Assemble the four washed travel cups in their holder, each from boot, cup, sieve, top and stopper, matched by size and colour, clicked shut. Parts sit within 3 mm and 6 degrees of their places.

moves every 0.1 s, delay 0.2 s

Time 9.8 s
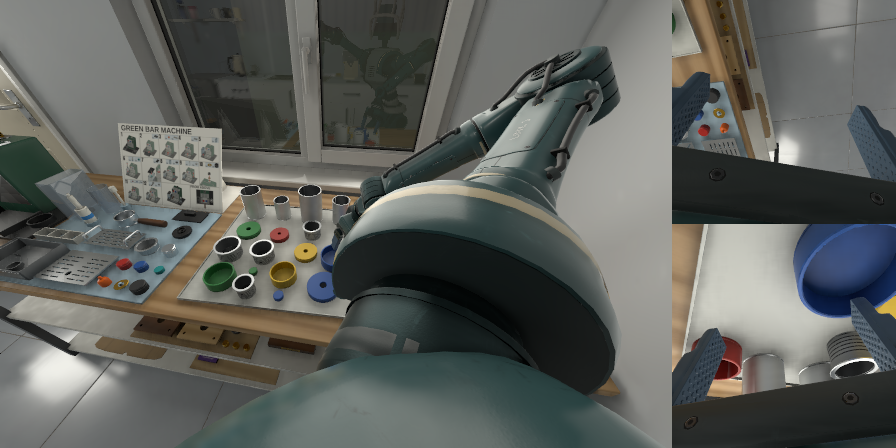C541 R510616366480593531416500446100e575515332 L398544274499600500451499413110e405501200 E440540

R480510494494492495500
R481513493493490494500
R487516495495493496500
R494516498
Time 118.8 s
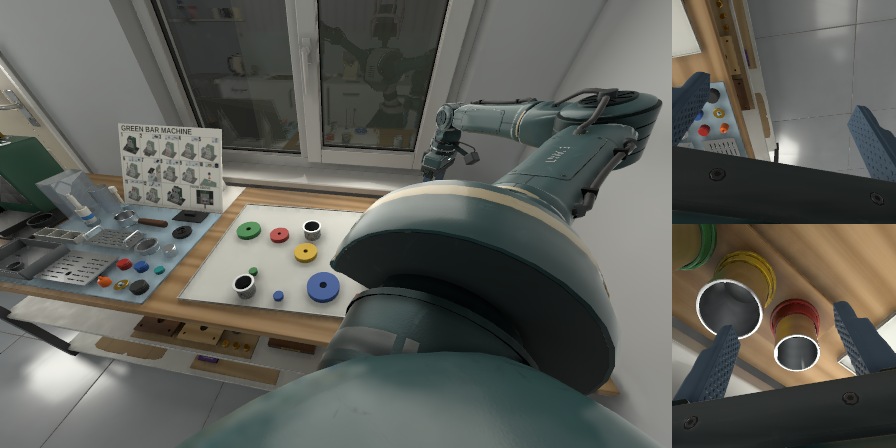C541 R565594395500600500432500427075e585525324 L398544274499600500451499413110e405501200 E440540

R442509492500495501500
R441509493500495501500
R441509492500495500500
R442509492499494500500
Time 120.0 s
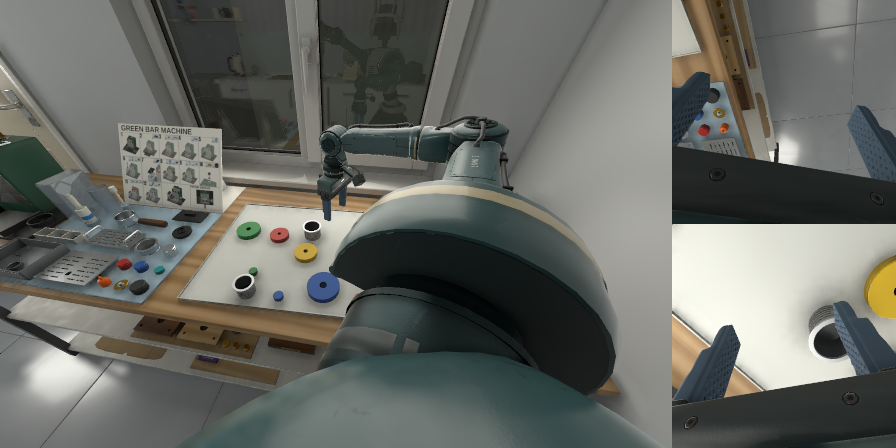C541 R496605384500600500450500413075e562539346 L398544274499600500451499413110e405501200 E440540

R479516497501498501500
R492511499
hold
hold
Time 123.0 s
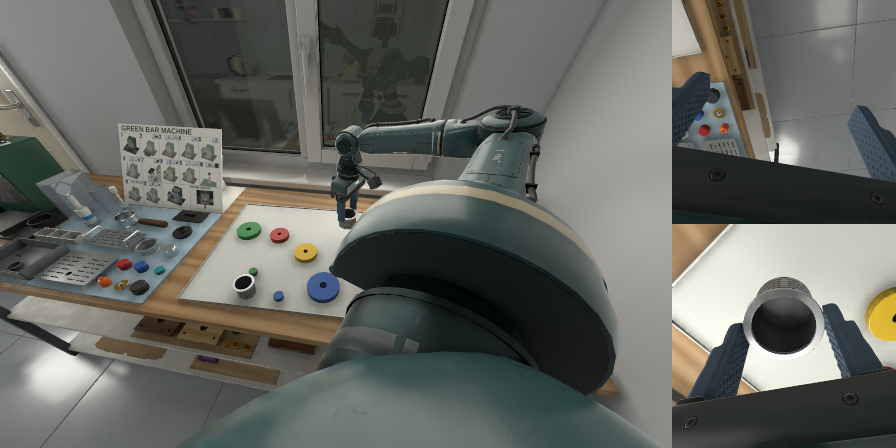C541 R514602380499600500447500415060e575529336 L398544274499600500451499413110e405501200 E440540

R556485510500504500500
R556485513500504500500
R555486514499504499500
R554486517499504499500
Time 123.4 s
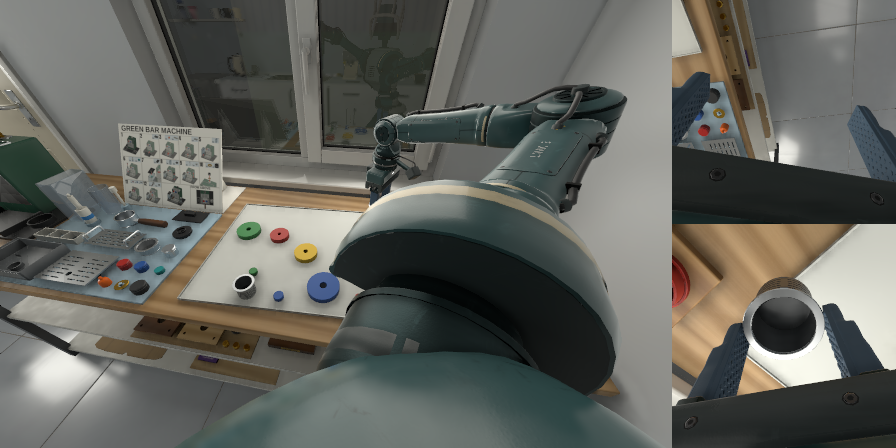C541 R534597383500600500442500418060e582524328 L398544274499600500451499413110e405501200 E440540

R553486520500504500500e505502494
R550486524501504500500
R548487528501504499500
R545490531500504499500
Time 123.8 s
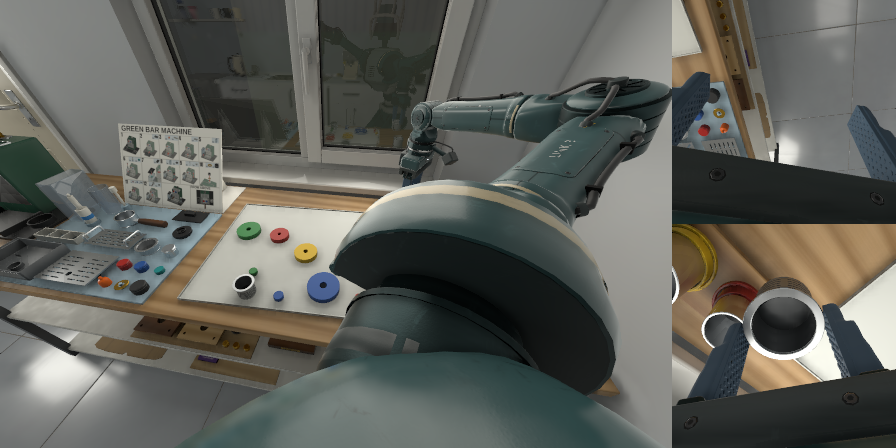C541 R558590391499600500437499422060e586523323 L398544274499600500451499413110e405501200 E440540

R541495531500504499500
R529503523500503499500
R516509513
R506508506
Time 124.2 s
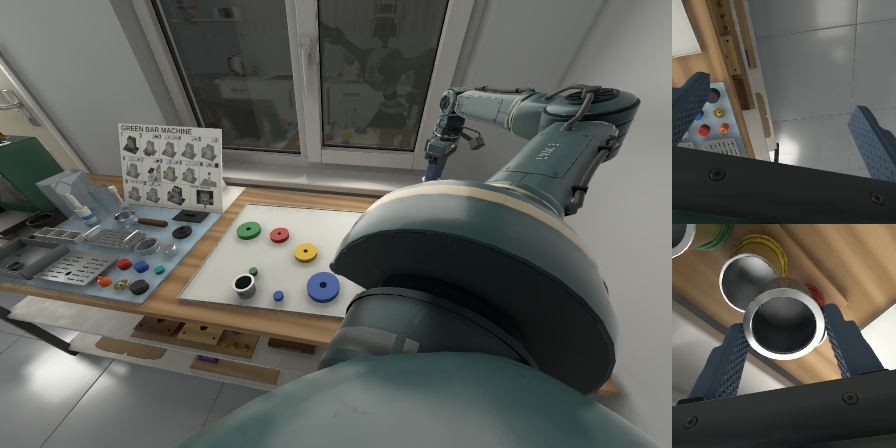C541 R576586404500600499433499426060e581526330 L398544274499600500451499413110e405501200 E440540

hold
hold
hold
R502501497
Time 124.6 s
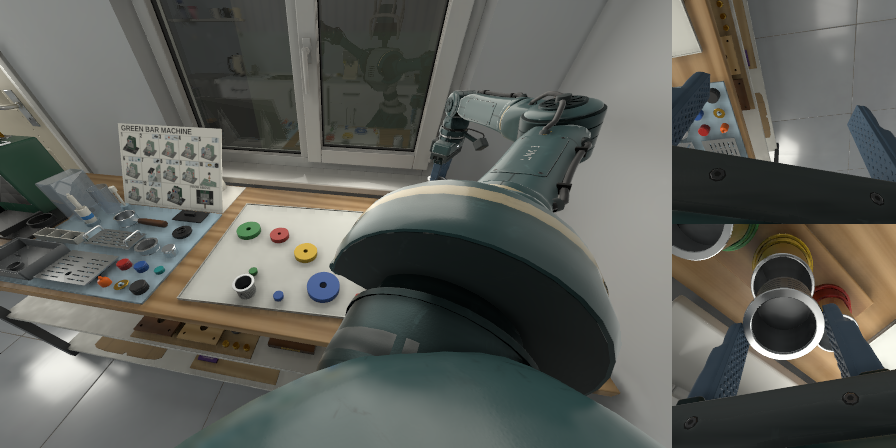C541 R579589406500600500433500426060e580527331 L398544274499600500451499413110e405501200 E440540

R505503494
R505505494
R503506496
R501508499
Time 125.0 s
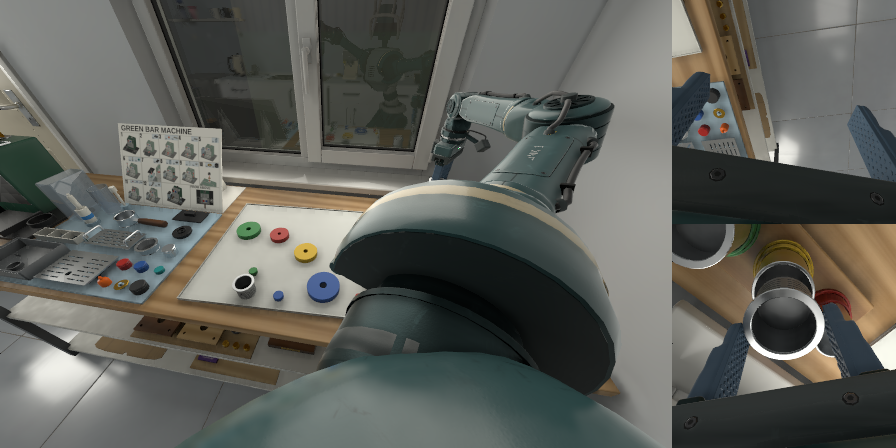C541 R580590404501600500433500426060e581527330 L398544274499600500451499413110e405501200 E440540

R501510500
R500513500
R500515500
R500516500
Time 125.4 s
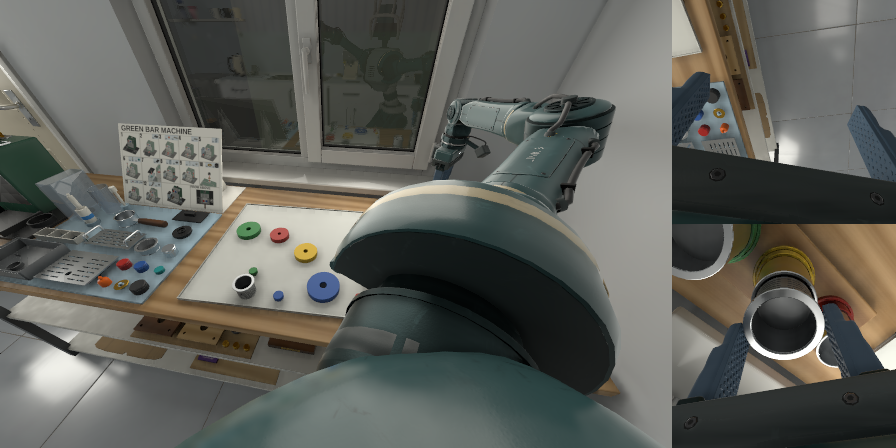C541 R581594404500600500433500426060e581528330 L398544274499600500451499413110e405501200 E440540

R500516500
R500513500
R499509500
R500505500
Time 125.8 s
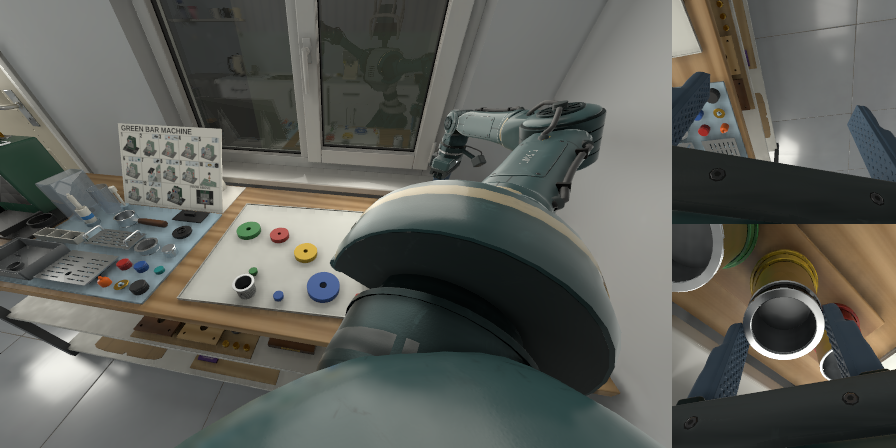C541 R581600404500600500433500426060e581529330 L398544274499600500451499413110e405501200 E440540

hold
hold
R500500500
R500499500500500500511
hold
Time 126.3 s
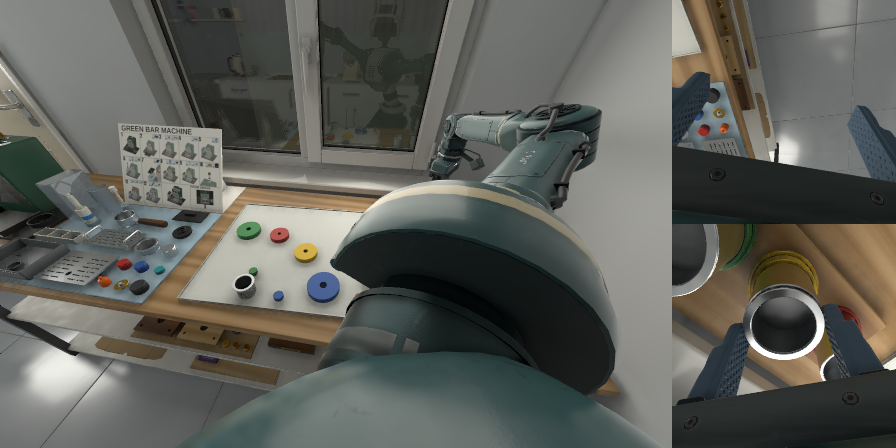C541 R581601404500600500433500426060e581530331 L398544274499600500451499413110e405501200 E440540

hold
hold
R500498500
R497492499
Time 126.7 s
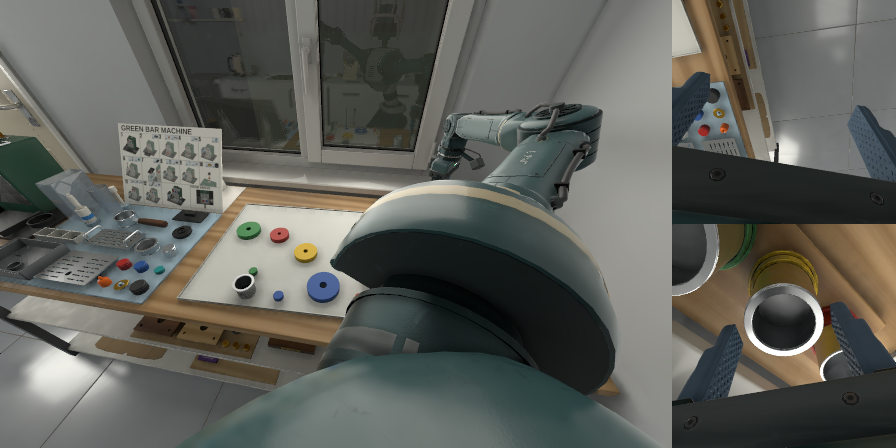C541 R581601404500600500433500426071e581530331 L398544274499600500451499413110e405501200 E440540

R492485496500499500496
R478483488500498500500
R464486481500496500500
R454492476500495500500
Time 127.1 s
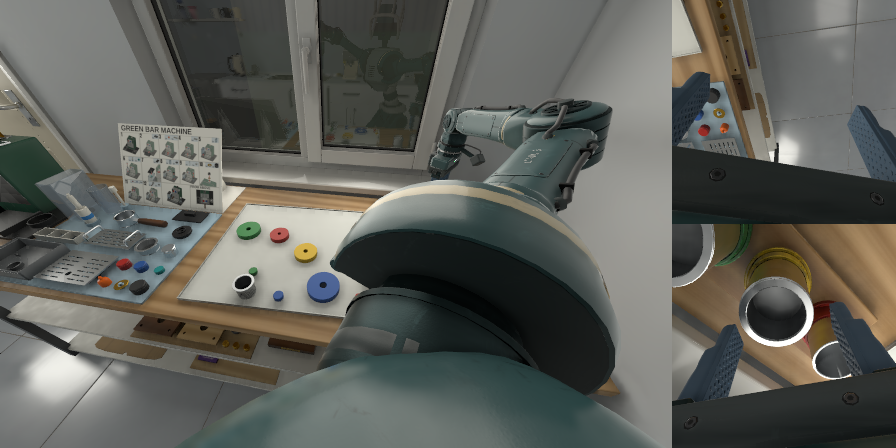C541 R578597403500600500433500426067e582529330 L398544274499600500451499413110e405501200 E440540

R450499474500495500500
R448503474500495500500
R449505474500494500500
R449506474500494501500
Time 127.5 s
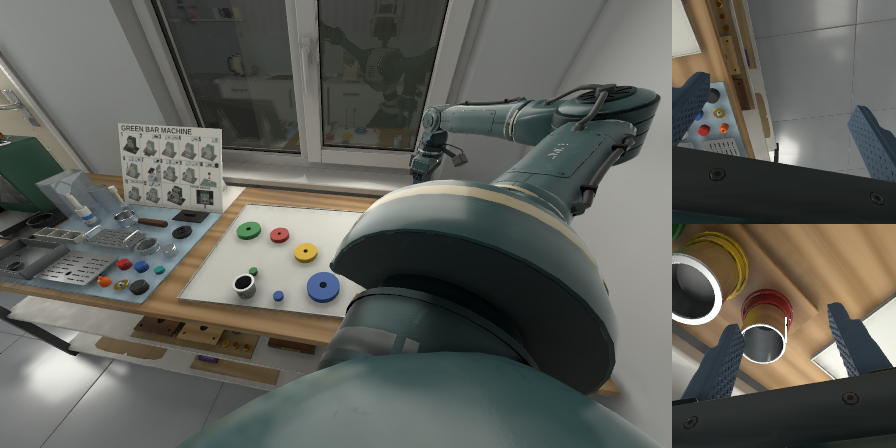C541 R557595391501600500439501421067e585523324 L398544274499600500451499413110e405501200 E440540

R449506474500494501500
R449506474499495501500
R449506474499495500500
R449506473500494500500
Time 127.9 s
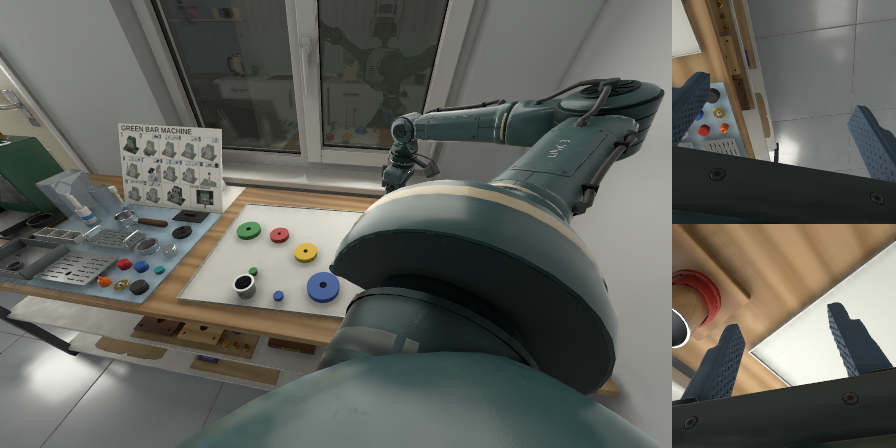C541 R539597381501600501445501416067e584522324 L398544274499600500451499413110e405501200 E440540

R449505473500494501500e488511517
R449505473500495501500e485515520
R449505474499495501500
R449506474499494500500
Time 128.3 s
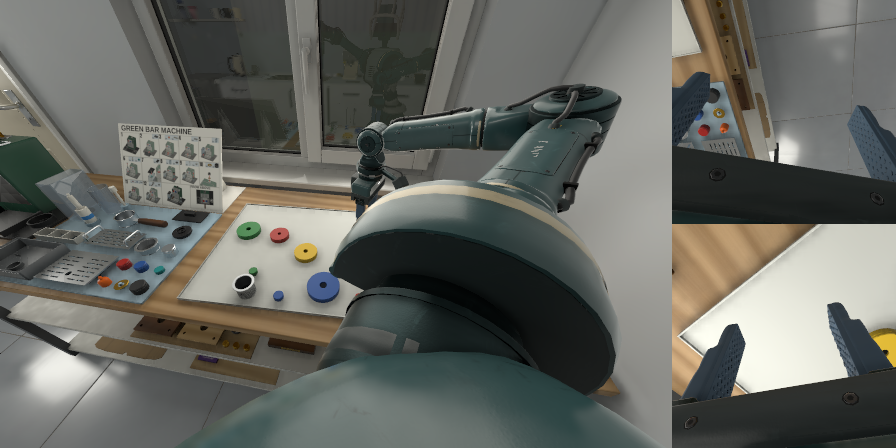C541 R515599368500600500452501412067e579526332 L398544274499600500451499413110e405501200 E440540

R450506474500494500500
R449506473500494500500
R449505473500495501500
R449505473500495501500
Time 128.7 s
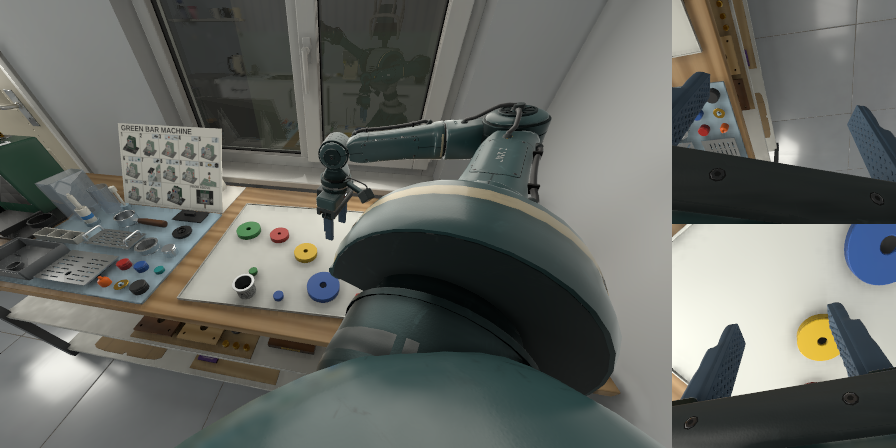C541 R497601359501600500459500409067e571532340 L398544274499600500451499413110e405501200 E440540

R449505474500495500500
R449506474500494500500
R449506473500494500500e447527514
R450506473500494500500e447521510
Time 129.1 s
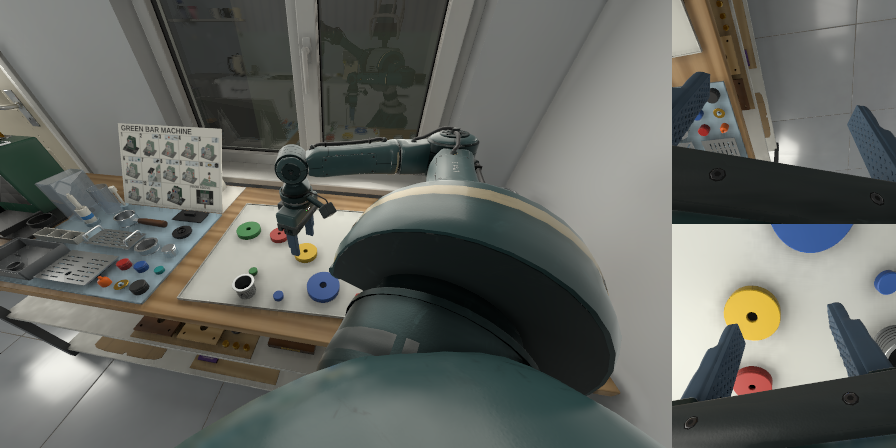C541 R473604346500600500467500406067e548548352 L398544274499600500451499413110e405501200 E440540

R450506473500495500500e444521505
R451509474500495500500e445521500
R454512476500495501500
R467515483500496501500
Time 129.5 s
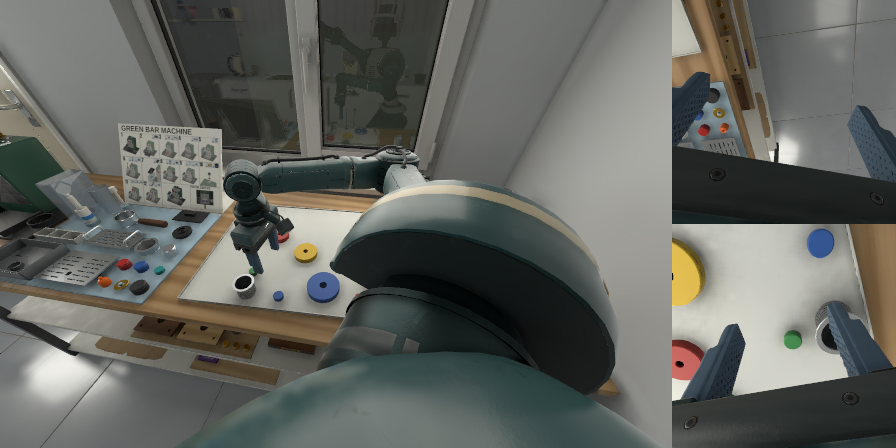C541 R455606336501600500474500404067e531555354 L398544274499600500451499413110e405501200 E440540

R480515489
R492510496
hold
hold
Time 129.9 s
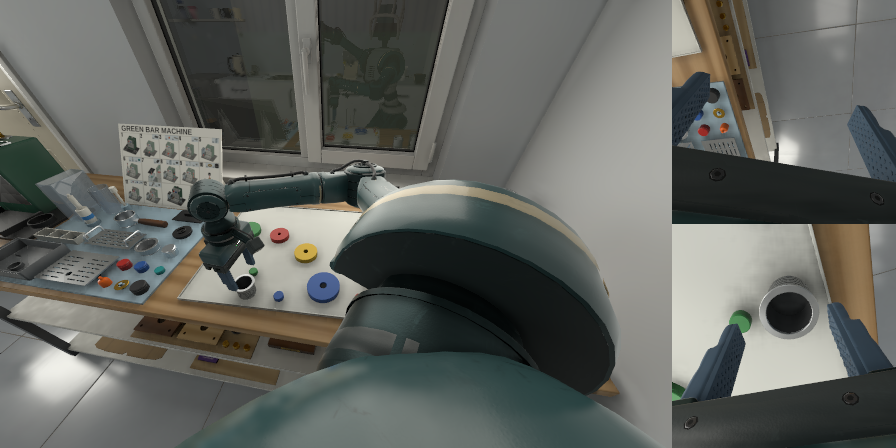C541 R443612329500600500478500402067e515561352 L398544274499600500451499413110e405501200 E440540

hold
hold
R499506499
R498513499
R498516499
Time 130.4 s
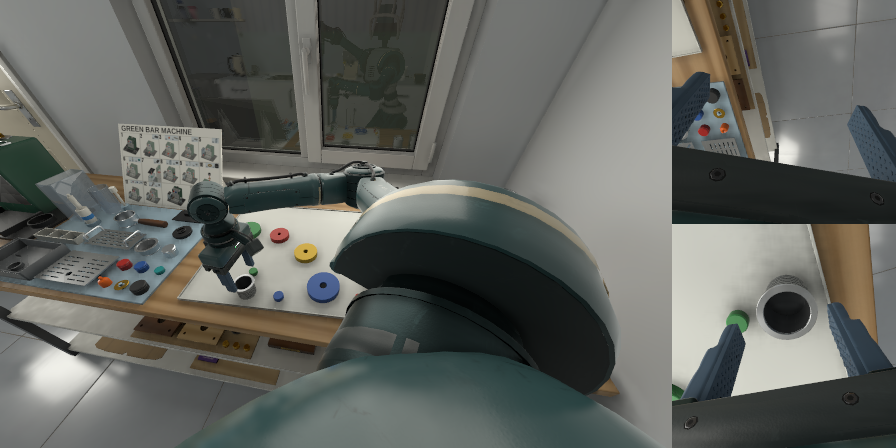C541 R443612329500600500478500402067e514562352 L398544274499600500451499413110e405501200 E440540

R499515500
R500510499
hold
hold
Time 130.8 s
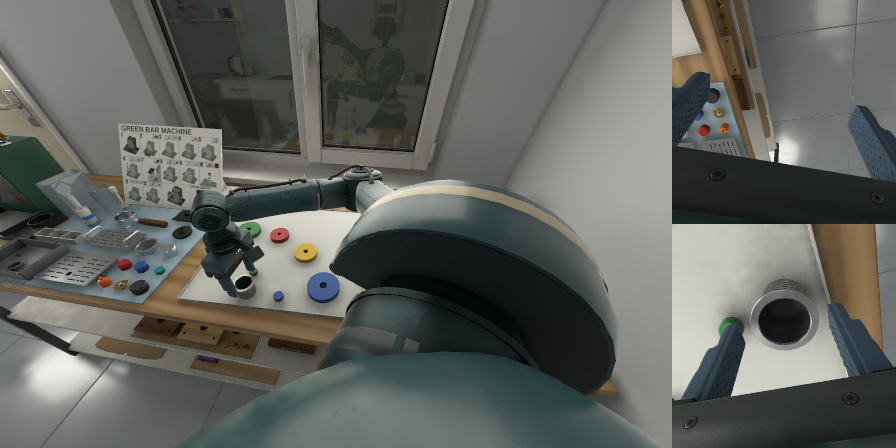C541 R442619329500600500478500402067e514564351 L398544274499600500451499413110e405501200 E440540

R500500500500499500474
hold
hold
hold
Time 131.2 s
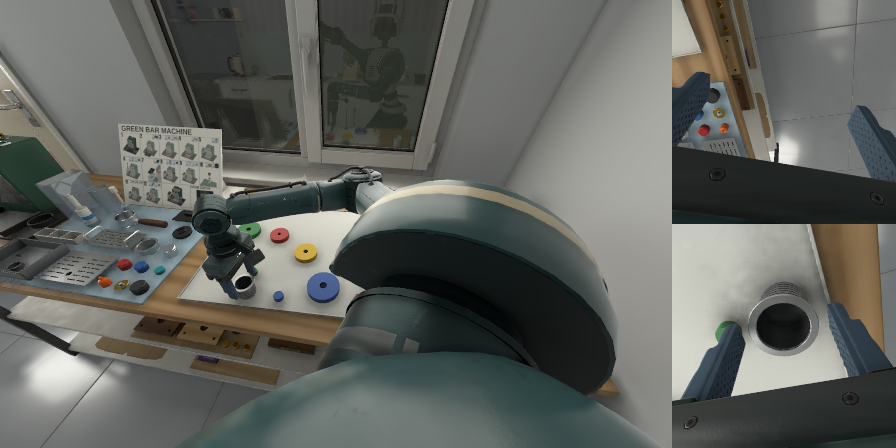C541 R442619329500600500479500402060e514564351 L398544274499600500451499413110e405501200 E440540

hold
hold
R500498501
R502491502500501500500
R506484504
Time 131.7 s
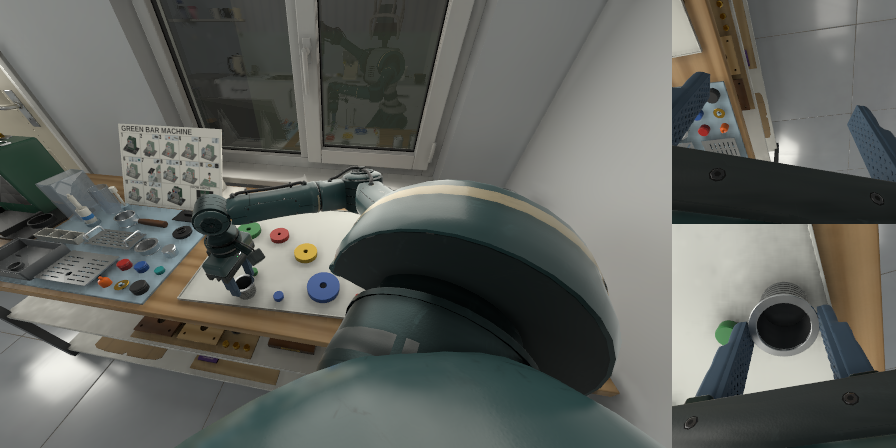C541 R442619329500600500479500402051e514564351 L398544274499600500451499413110e405501200 E440540

R518478512500502500500
R531475522500503500500
R541478528499504500500
R545485530499504499500
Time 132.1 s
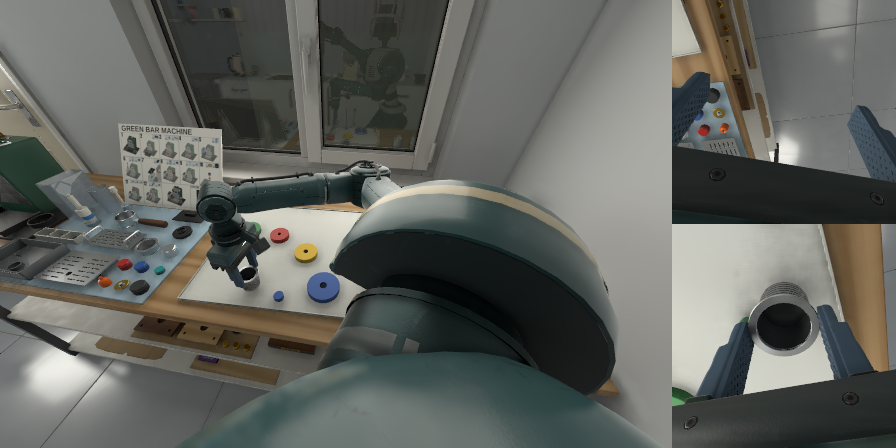C541 R449611334500600500476500403051e522560353 L398544274499600500451499413110e405501200 E440540

R546490530500504499500
R546490531500505500500
R547491532500505500500
R546491532500504500500
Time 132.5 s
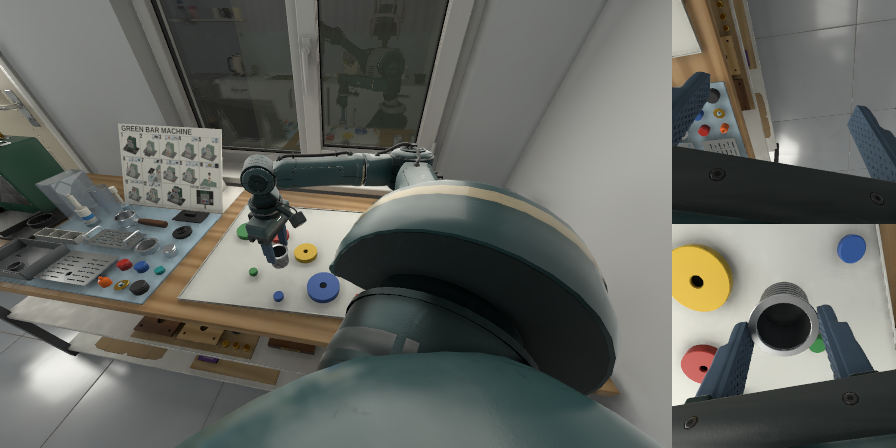C541 R465606345500600500471500404051e537553354 L398544274499600500451499413110e405501200 E440540

R546491531500504499500
R546491532500505499500
R547491532500505500500
R547491532500505500500e532480480
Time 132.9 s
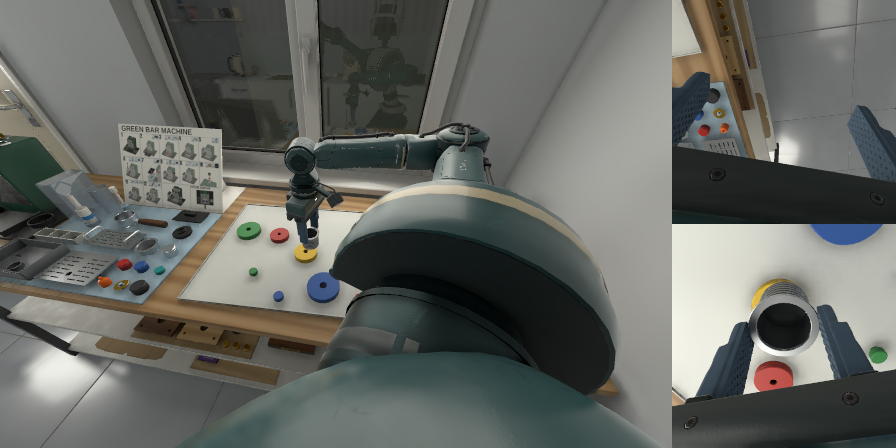C541 R484602358500600500465500406051e557542349 L398544274499600500451499413110e405501200 E440540

R546491531501504500500
R546491531501504499500
R546491531500505499500
R546491531500505500500
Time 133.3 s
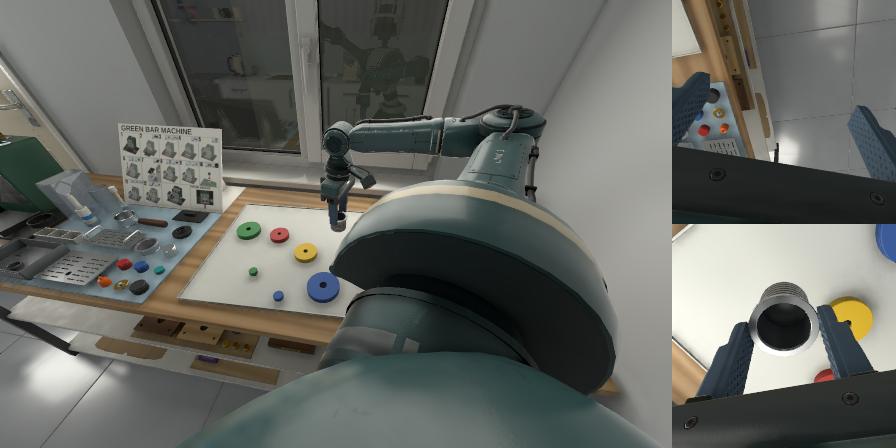C541 R506598373500600500458500409051e572531339 L398544274499600500451499413110e405501200 E440540

R546491531500504500500
R547491531500504499500
R546491531500505499500
R546492531500505500500
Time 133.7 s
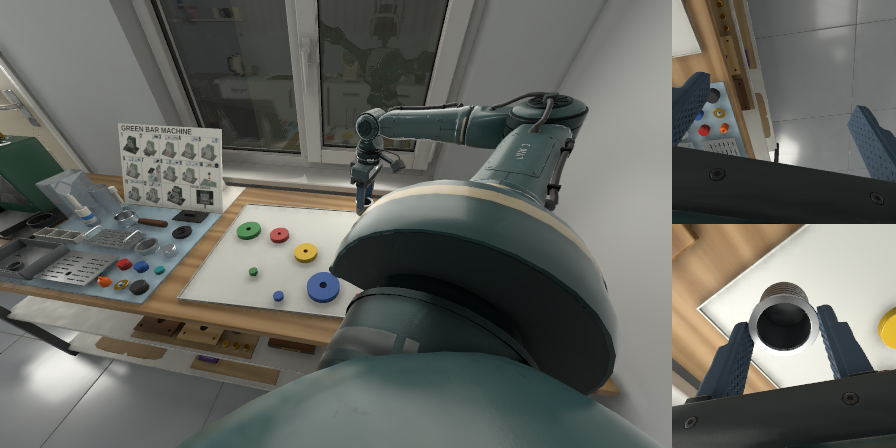C541 R522594385500600500453500412051e576528335 L398544274499600500451499413110e405501200 E440540

R546492531501505500500
R546492531501504499500
R545495530500504499500
R542499528500504500500
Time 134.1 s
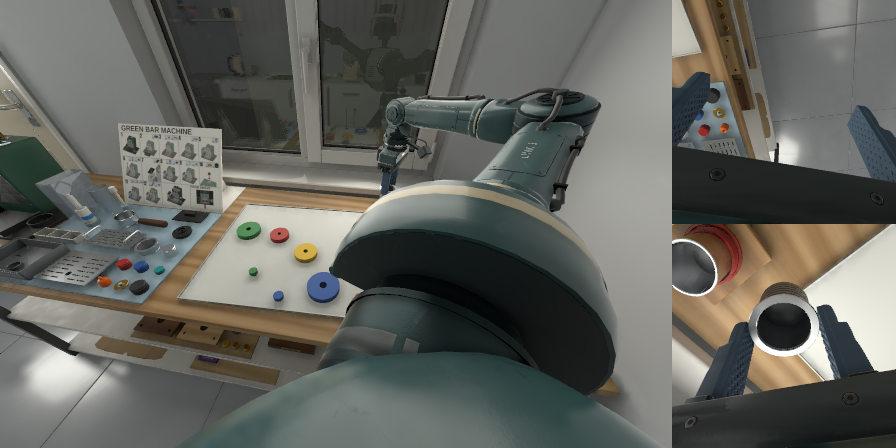C541 R541591398500600500447500415051e578526333 L398544274499600500451499413110e405501200 E440540

R530505521500503500500
R517509512501502499500
R506508505
hold
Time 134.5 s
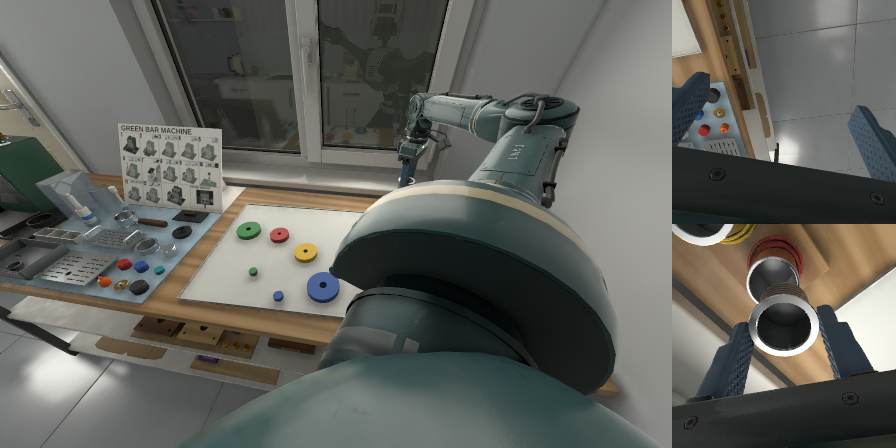C541 R556592409500600500443500418051e575529336 L398544274499600500451499413110e405501200 E440540

hold
hold
R503501497
R506503495
R506505495
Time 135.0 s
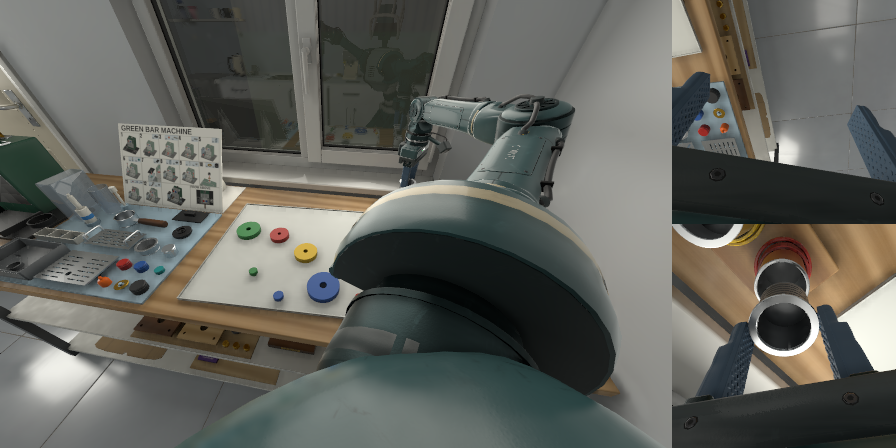C541 R557592409500600500442501418051e575529336 L398544274499600500451499413110e405501200 E440540

R504507497
R502508498
R501510499
R500512500
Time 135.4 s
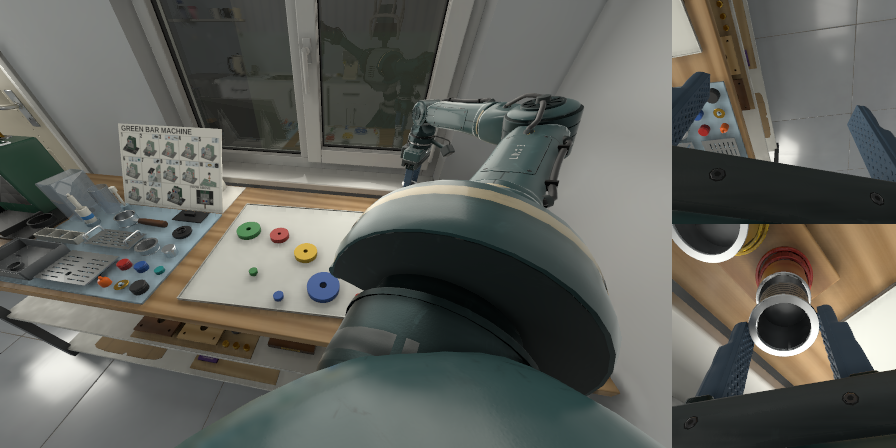C541 R559595407500600500442500418051e576528335 L398544274499600500451499413110e405501200 E440540

R499515501
R499516500
R500516500
R500513500
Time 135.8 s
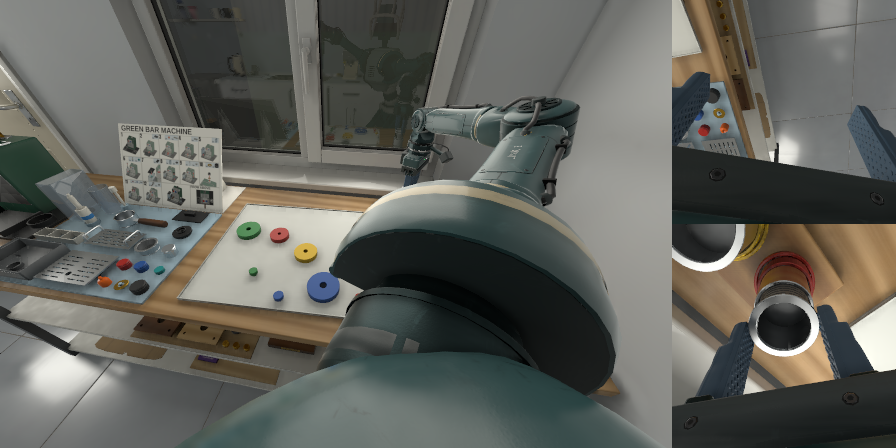C541 R559600407500600500442500418051e575529336 L398544274499600500451499413110e405501200 E440540

R500509500
R500505500
hold
hold
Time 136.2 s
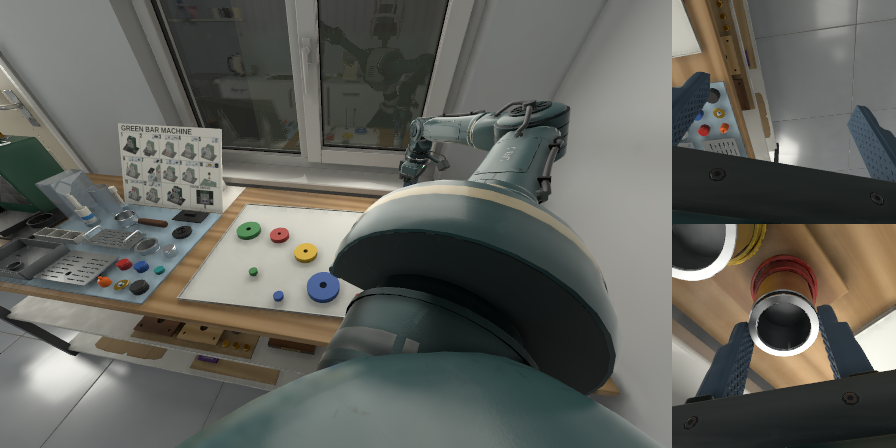C541 R559605407500600500442500418051e575530336 L398544274499600500451499413110e405501200 E440540

hold
R500500500
R500499500499500500512
hold
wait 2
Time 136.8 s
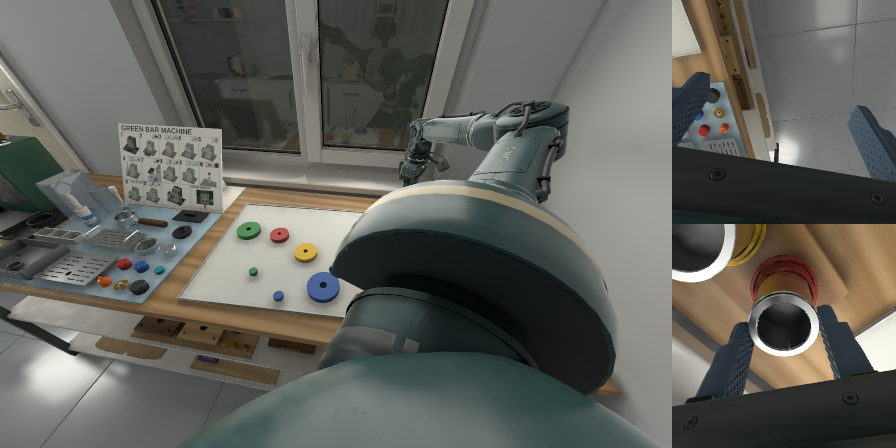C541 R559605407500600500442500418058e575530337 L398544274499600500451499413110e405501200 E440540

R500498500
R498491498500499501500
R495484494500497501500
R485484483501492502500e513493487
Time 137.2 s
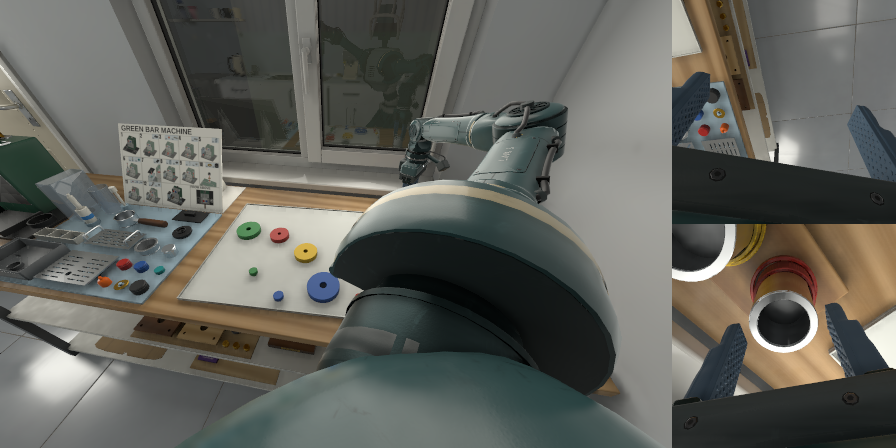C541 R559605407500600500442500418063e575530337 L398544274499600500451499413110e405501200 E440540

R474488473501486503500e516492483
R467497464500482504500
R463505460500481505500
R462510458499480505500
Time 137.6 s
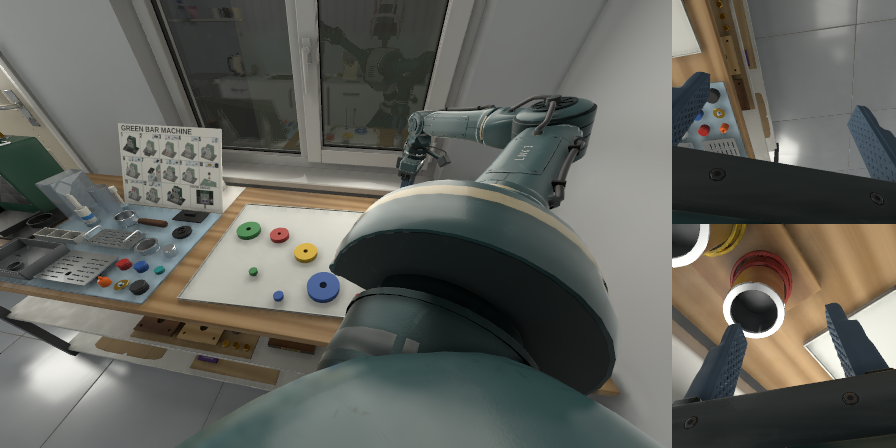C541 R552599399497600500455499411063e581526330 L398544274499600500451499413110e405501200 E440540

R462510458499480505536
R462511458500480505500
R462510459500480505500
R462510459500480505500
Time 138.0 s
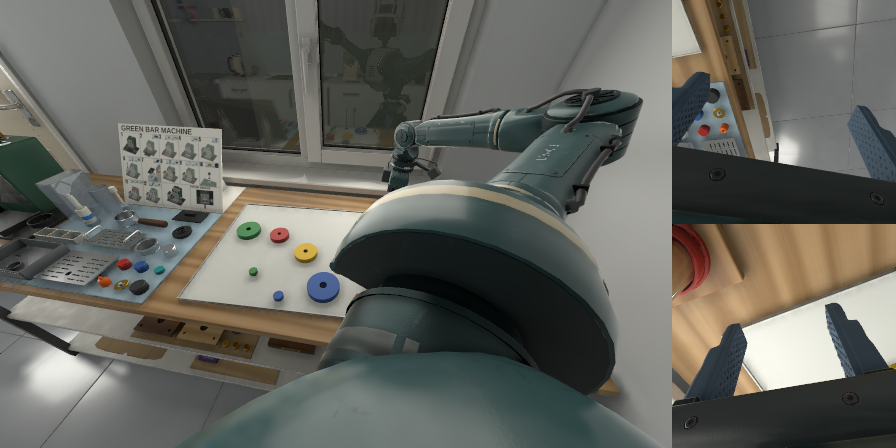C541 R536602382491600498482497402071e585524325 L398544274499600500451499413110e405501200 E440540

R462510458499480505500e501504500
R462510458500480505500e499506503
R462510458500480505500e496506507
R462510458500480505500e494506510
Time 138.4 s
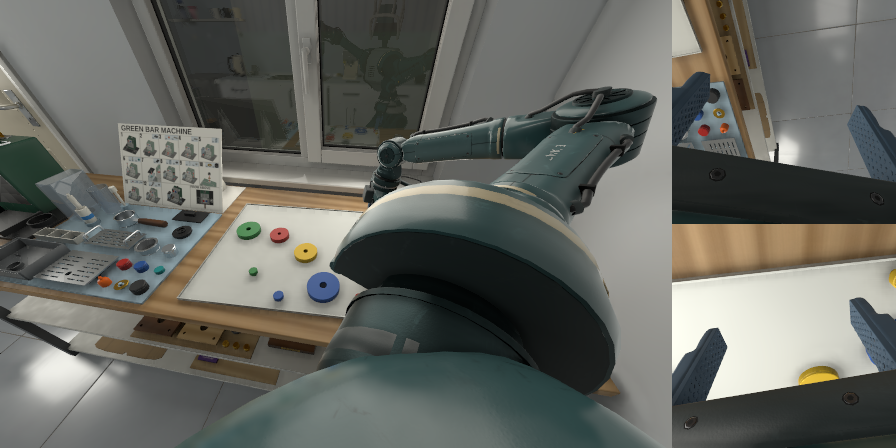C541 R523606366486599495507496400099e585525324 L398544274499600500451499413110e405501200 E440540

R462511458499480505500
R463513459500480505500
R465515461500481504500
R475517472500487503500
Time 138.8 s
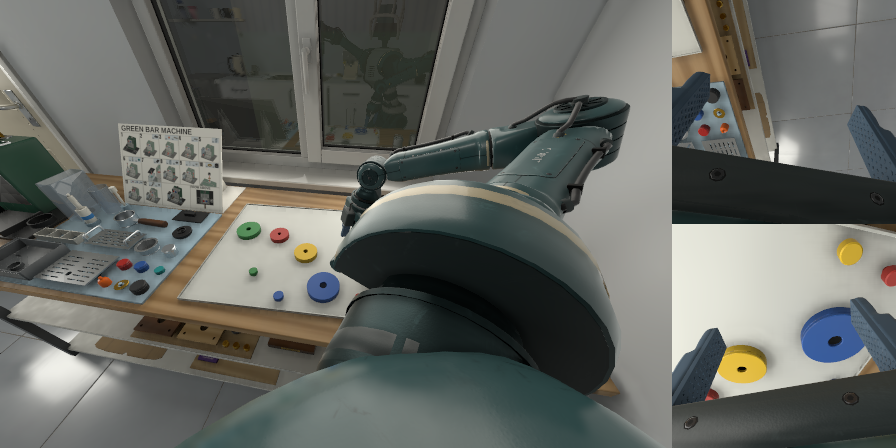C541 R507610349481598491535498406099e583527328 L398544274499600500451499413110e405501200 E440540

R486517484499493502500
R495512493
R498505498500499501500
hold
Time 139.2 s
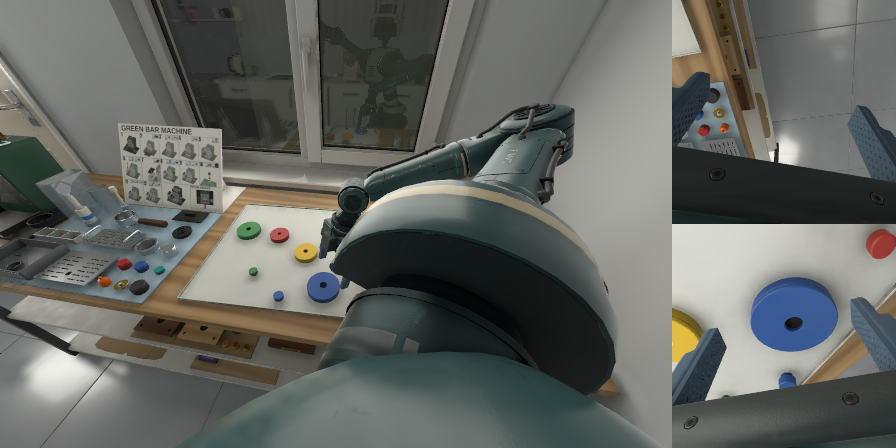C541 R497617336479597486553500415099e576531336 L398544274499600500451499413110e405501200 E440540

hold
R494501496
R488504491
R486509489
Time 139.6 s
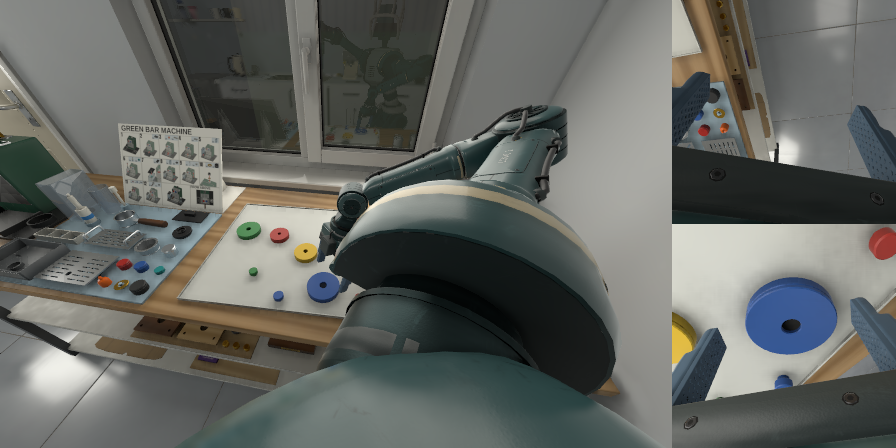C541 R496618336478597486554500416099e575532337 L398544274499600500451499413110e405501200 E440540

R489512492
R494515495
R498516498
R500511500
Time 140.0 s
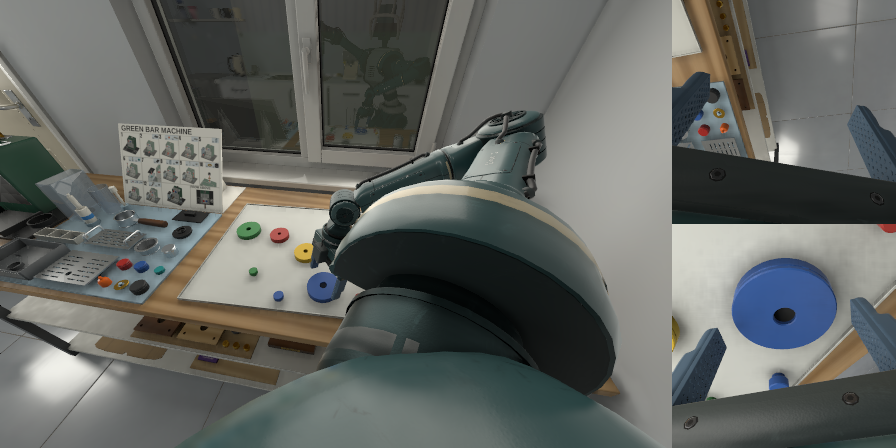C541 R491622332478597486554500416099e570535341 L398544274499600500451499413110e405501200 E440540

hold
hold
R500500500500500500474
hold
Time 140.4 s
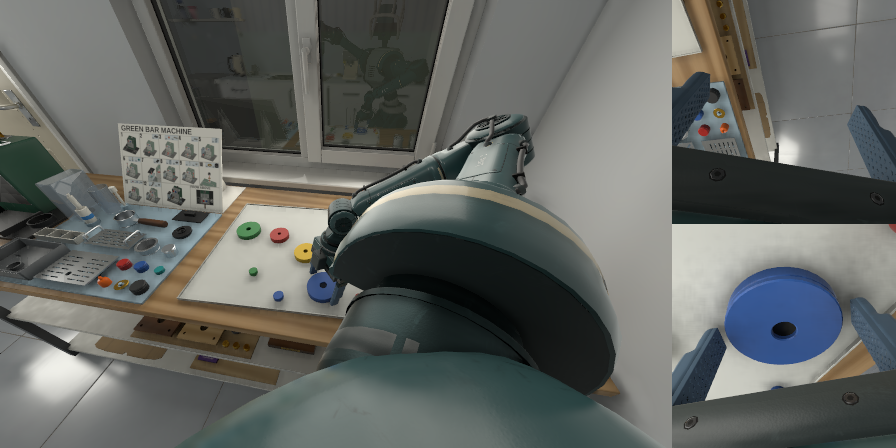C541 R491626332478597486554500416099e569536342 L398544274499600500451499413110e405501200 E440540

hold
hold
hold
hold
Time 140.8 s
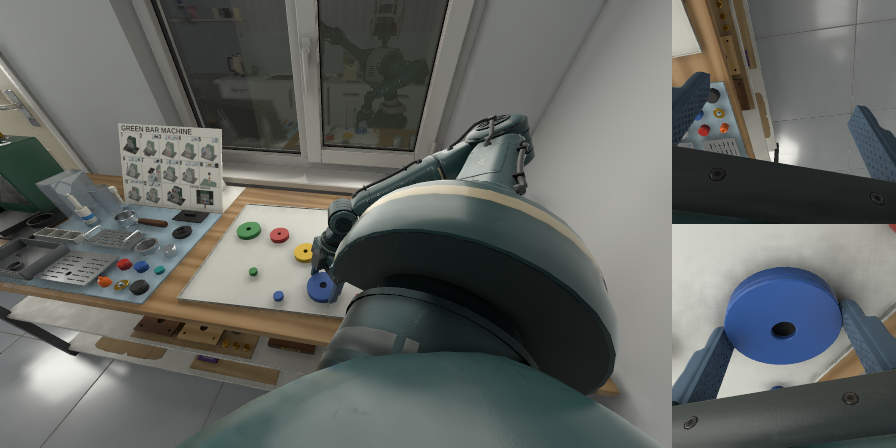C541 R491626332478597486554500416085e569536342 L398544274499600500451499413110e405501200 E440540

R500499501
R502491502500501500500
R505482506500504500500
R513473516500509500500
R521467527500515500500e527485474
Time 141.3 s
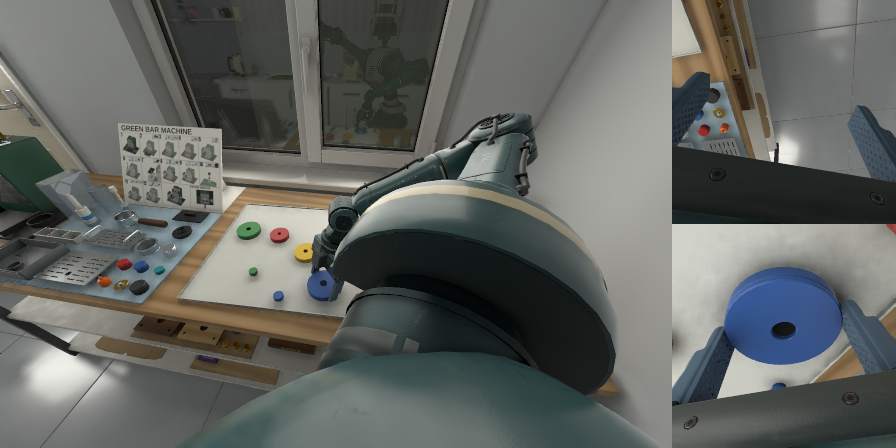C541 R492622333478597487552500414084e571534340 L398544274499600500451499413110e405501200 E440540

R526467533500518500500e529487470
R528471534500519500500
R529476535500520500500
R529478535500520500500
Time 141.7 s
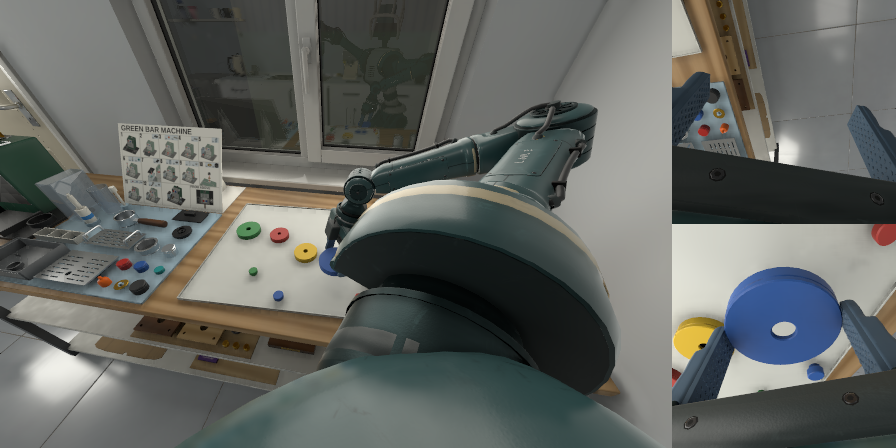C541 R502609345475597492530500405084e582528329 L398544274499600500451499413110e405501200 E440540

R531480534500520500500
R533481532500520500500
R536482529500520500500
R538483525500520500500e511496479
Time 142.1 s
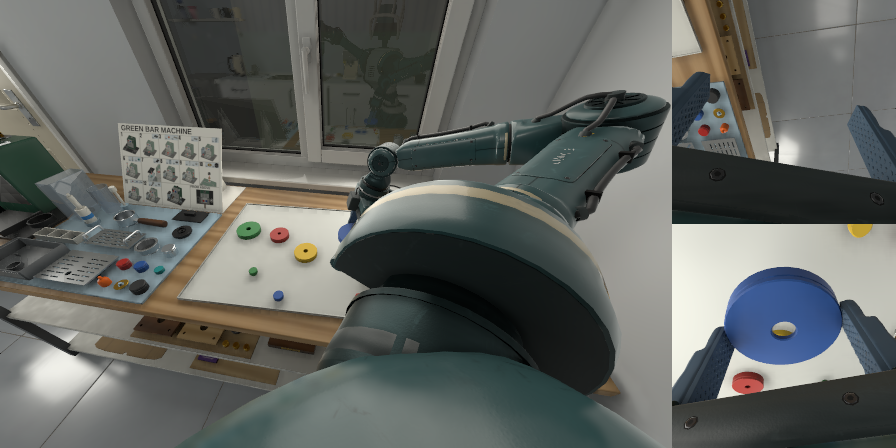C541 R514601360474597500501500400084e588524320 L398544274499600500451499413110e405501200 E440540

R539483523500520500500
R541485521500519500500
R542486519500520500500
R543487516500520499500
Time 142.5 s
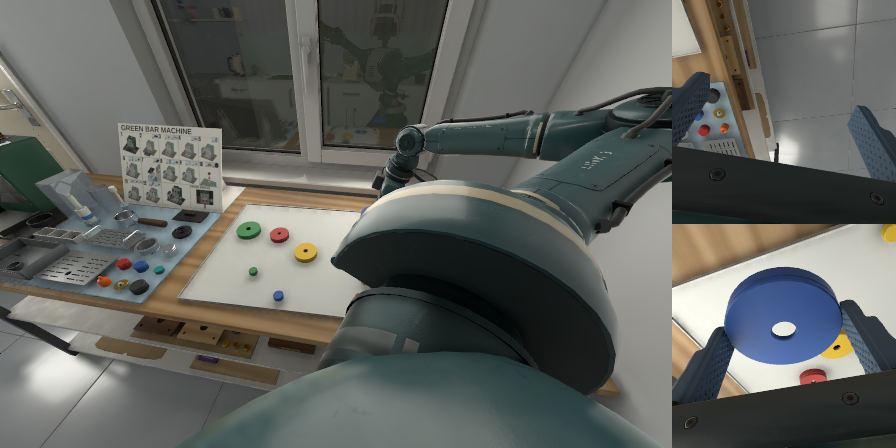C541 R530594370475597507473500404084e592522311 L398544274499600500451499413110e405501200 E440540

R544487514500520499500
R544488512500519500500
R545489510500520500500
R545490509500520500500
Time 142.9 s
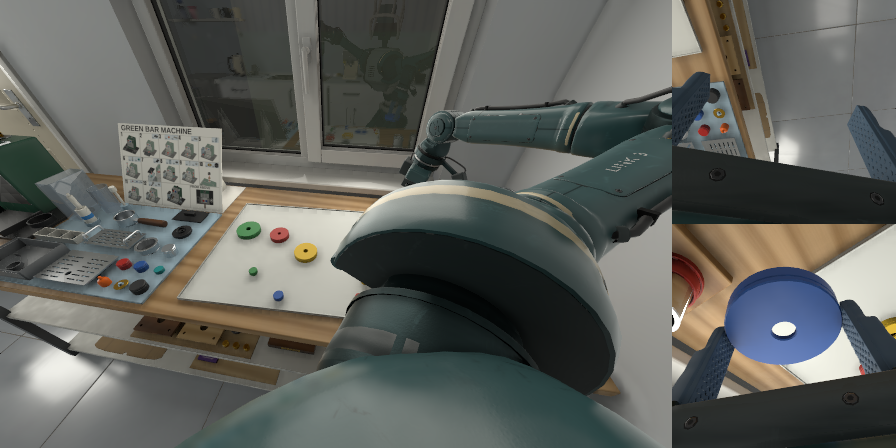C541 R548588376478597513447500415084e595519304 L398544274499600500451499413110e405501200 E440540

R545491509500520499500
R546492509500520500500
R546492510500520500500
R545492510500520500500
